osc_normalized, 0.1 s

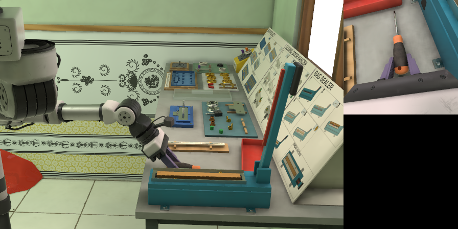R 625 130 836, 61 -23 -76, -35 -94 1, 33. Base. Camera 311 -921 1423, 25 90 -36, 96 -27 1

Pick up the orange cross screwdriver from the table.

[0.000, 0.000, 0.000, 0.000, 0.000, 0.000, 1.00, 0.000, 0.000, 0.000]
